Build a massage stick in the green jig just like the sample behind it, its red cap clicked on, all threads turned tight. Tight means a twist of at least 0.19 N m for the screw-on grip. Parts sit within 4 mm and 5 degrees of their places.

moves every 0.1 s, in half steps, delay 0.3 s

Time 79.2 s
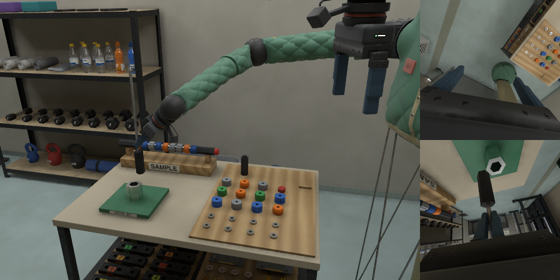C522 R425625555432571519473500404009e548551634 L557542399500600500493500600110e660507327

R483510471
R477516465
R480518467
R488516479499500503500
R496516493
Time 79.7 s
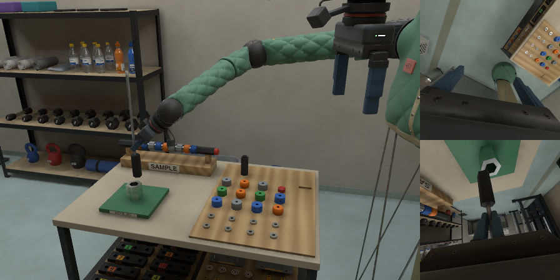C522 R422627550432571519473500404009e546552629 L557542399500600500493500600110e660507327

R502518499
R502516503
R502514503
hold
hold
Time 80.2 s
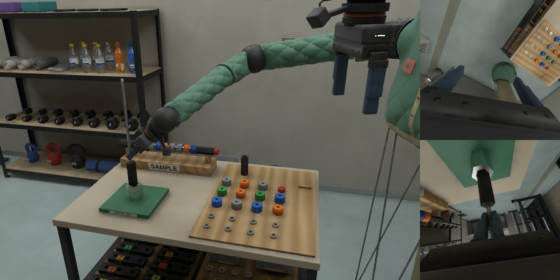C522 R420633546431570519473500404009e544556622 L557542399500600500493500600110e660507327

R501494502
hold
R502496503
R502506503
R502518503
R503532501
